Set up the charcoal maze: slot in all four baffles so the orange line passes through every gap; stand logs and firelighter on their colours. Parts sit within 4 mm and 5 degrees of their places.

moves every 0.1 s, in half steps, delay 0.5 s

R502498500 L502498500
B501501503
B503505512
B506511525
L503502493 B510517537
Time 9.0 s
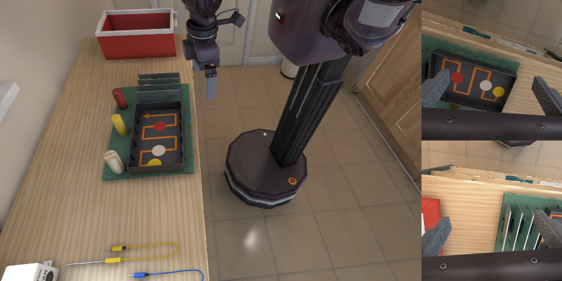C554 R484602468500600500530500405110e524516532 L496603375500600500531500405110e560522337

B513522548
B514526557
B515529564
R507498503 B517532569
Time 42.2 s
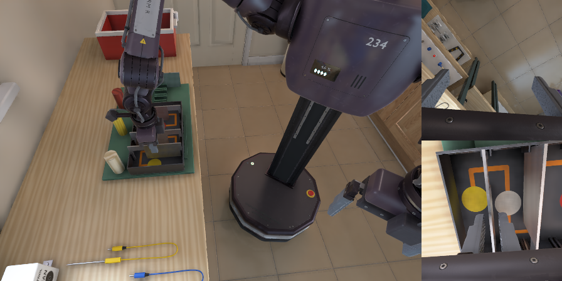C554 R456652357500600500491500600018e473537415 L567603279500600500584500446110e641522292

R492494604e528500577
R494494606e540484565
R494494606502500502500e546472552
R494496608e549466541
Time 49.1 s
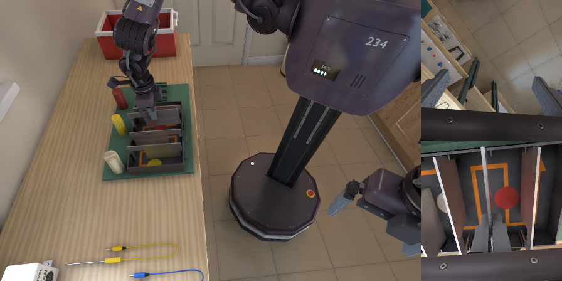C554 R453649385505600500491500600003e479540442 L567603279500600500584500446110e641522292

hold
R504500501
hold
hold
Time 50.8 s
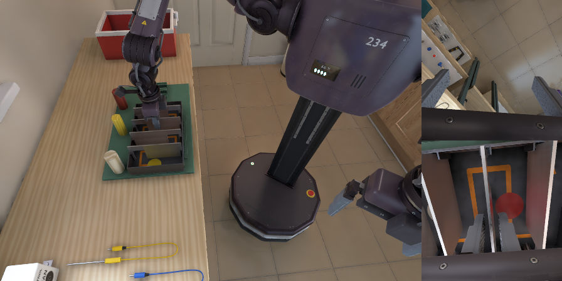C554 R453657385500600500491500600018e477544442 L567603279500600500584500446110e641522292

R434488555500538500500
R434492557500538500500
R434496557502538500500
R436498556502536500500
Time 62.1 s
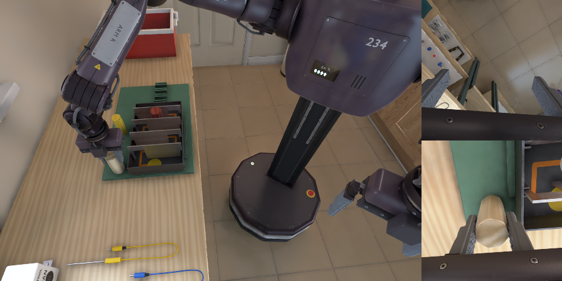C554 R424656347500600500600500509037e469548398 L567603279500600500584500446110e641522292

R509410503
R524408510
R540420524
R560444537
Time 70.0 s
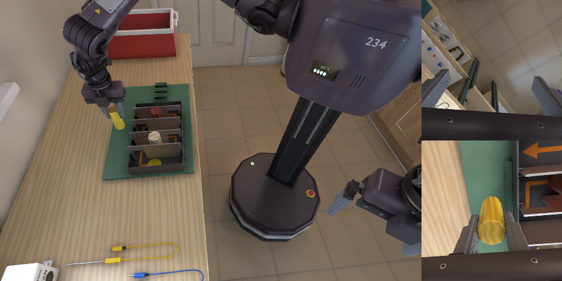C554 R421643383500600499600501509031e472544431 L567603280500600500584500446110e641522292

R577500425
R572508430
R563512438
R546516456
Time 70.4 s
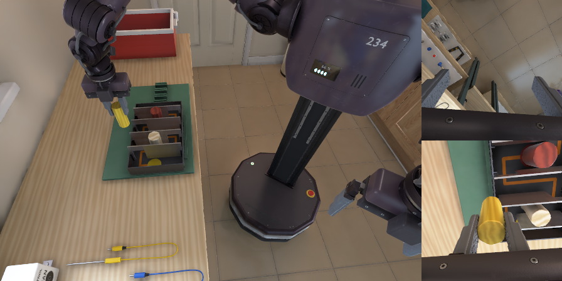C554 R433629371499600500600501508031e476536430 L567603279500600500584500446110e641522292

R527516478
R511510492
R504504499
hold
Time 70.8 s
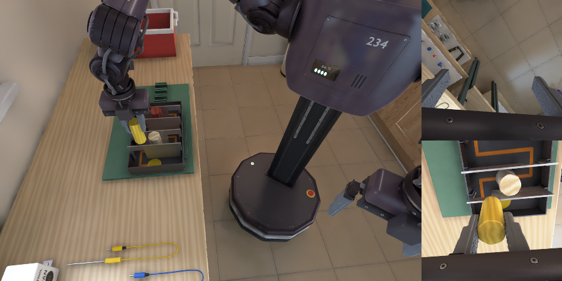C554 R449630355500600500600500508031e475533421 L567603279500600500584500446110e641521292

hold
hold
R502518502
R500542502
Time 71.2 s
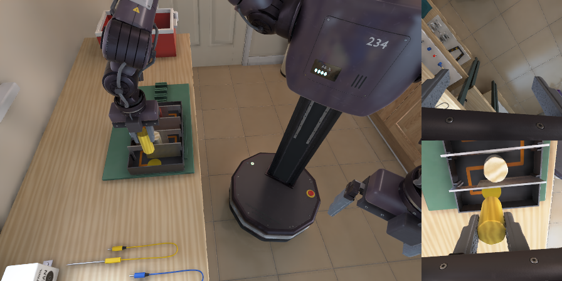C554 R454633350500600500600500508031e475533416 L567603279500600500584500446110e641521292

R500558502
R502566502
R502564502
R502554502
R504534499
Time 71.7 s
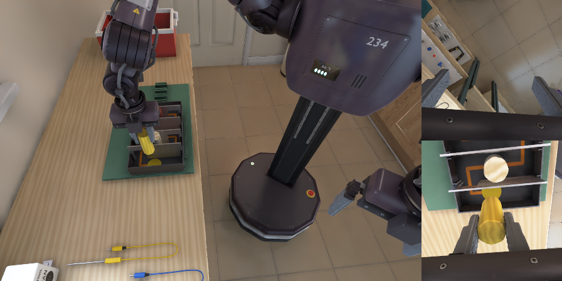C554 R454635350500600500600500509031e474534416 L567603279500600500584500446110e641521292

R504518499
R502508502
R502502502500500500515
R502500502
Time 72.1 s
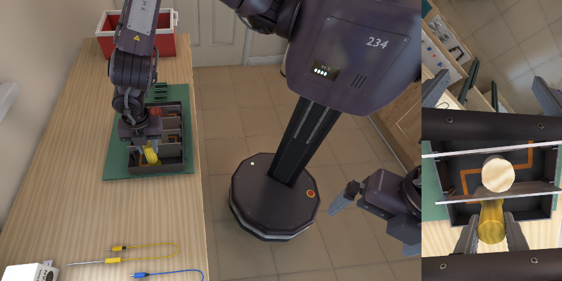C554 R453649350500600500600500508031e471539412 L567603279500600500584500446110e641521292

hold
hold
hold
hold
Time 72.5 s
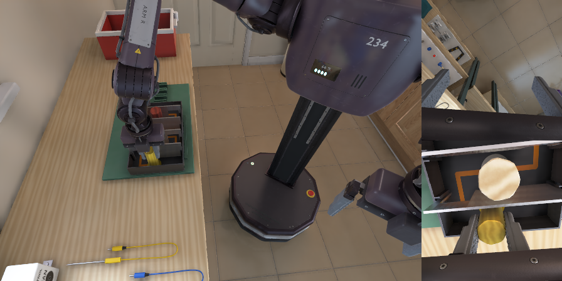C554 R454655350500600500600500509031e470542410 L567603279500600500584500446110e641521292

R502476502
R502452502500500500534
R502428500
R504414501
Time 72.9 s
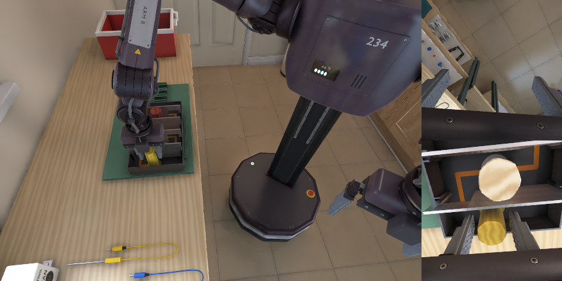C554 R453655350500600500600500509046e470542410 L567603279500600500584500446110e641521292

R504412501
R502420502
R502442500
R502464500
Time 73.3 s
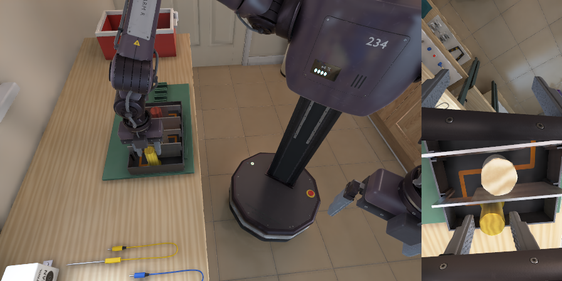C554 R453648350500600500600500509046e471540412 L567603279500600500584500446110e641521292

R502484502
R502494502
hold
hold
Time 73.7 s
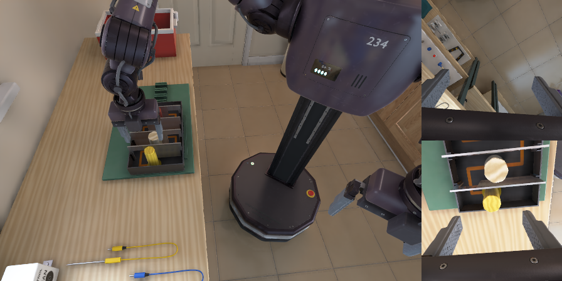C554 R453631350500600500600500509080e475533417 L567603279500600500584500446110e641521292

hold
hold
hold
hold
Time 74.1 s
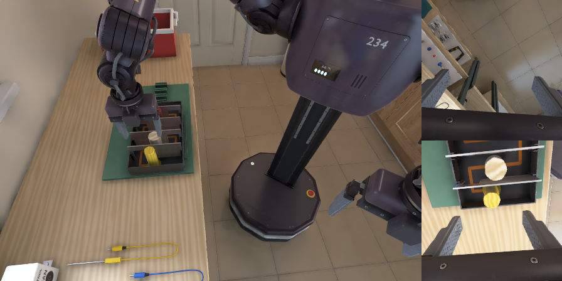C554 R453628350500600500600500509080e476531417 L567603279500600500584500446110e641521292

hold
hold
hold
hold
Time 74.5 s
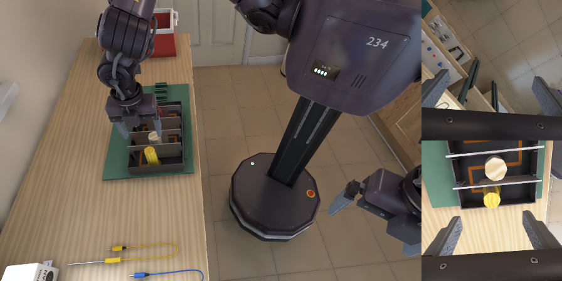C554 R453628350500600500600500509080e476531417 L567603279500600500584500446110e641521292

hold
hold
hold
hold
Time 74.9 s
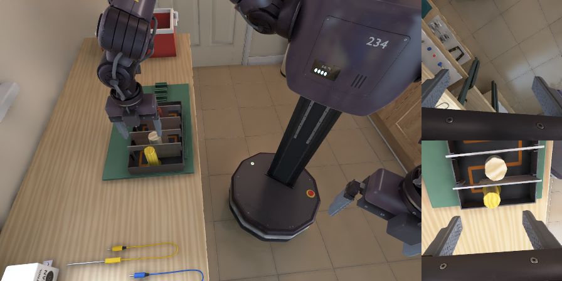C554 R453628350500600500600500509080e476531417 L567603279500600500584500446110e641521292

done
